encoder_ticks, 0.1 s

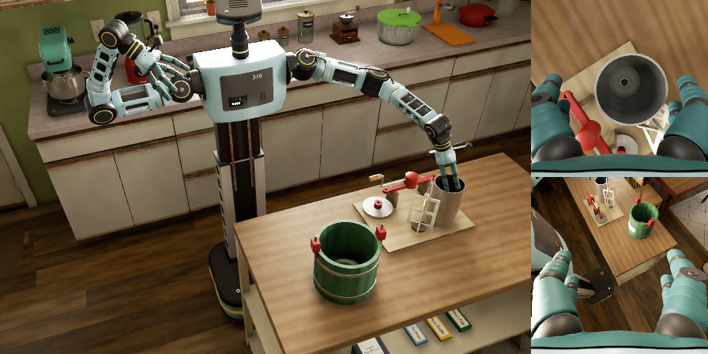R joints 24 83 47 119 -37 102 -92, 258 -263 649, 34 67 -67, 89 -46 -2, 112, tips 19 -66 131, 19 66 131, -19 66 131, -19 -66 131. L joints 57 66 -59 57 -119 67 -38, 525 639 213, 20 33 -92, 86 -52 0, 112, tips 19 75 126, 19 -75 126, -19 -75 126, -19 75 126. Torso joints 896. Base. Camera 1576 -402 1338, -73 23 -64, 32 95 -3
2316,2997,2578,3407,1625,3208,999,112,19,-66,131,19,66,131,-19,66,131,-19,-66,131,2692,2796,1374,2692,699,2815,1611,112,19,75,126,19,-75,126,-19,-75,126,-19,75,126,896,0,0,2048

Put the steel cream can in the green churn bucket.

2316,2997,2578,3407,1625,3208,998,112,19,-66,131,19,66,131,-19,66,131,-19,-66,131,2713,2722,1358,2610,648,2825,1710,112,19,75,125,19,-75,125,-19,-75,125,-19,75,125,896,0,0,2048
